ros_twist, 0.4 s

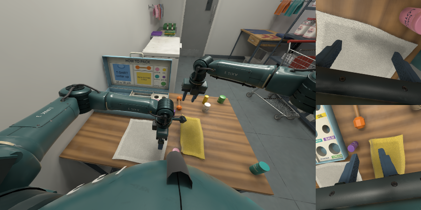R 568 -95 164, 12 8 -99, -1 -100 -8, 40. L 373 32 68, 0 5 -100, -100 -5 0, 102. Base. Head 8 45. Camera 110 11 556, 70 10 -71, 14 -99 0

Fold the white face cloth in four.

right_twist: {linear: {x: -0.018, y: 0.079, z: 0.000}, angular: {x: 0.02, y: 0.00, z: 0.00}}
right_gripper: {position: 0.040}
left_twist: {linear: {x: -0.045, y: 0.056, z: 0.071}, angular: {x: -0.08, y: -0.02, z: 0.57}}
left_gripper: {position: 0.087}
cmd_vel: {linear: {x: 0.000, y: 0.000}, angular: {z: 0.000}}
head: {pan: 0.00, tilt: 0.00}
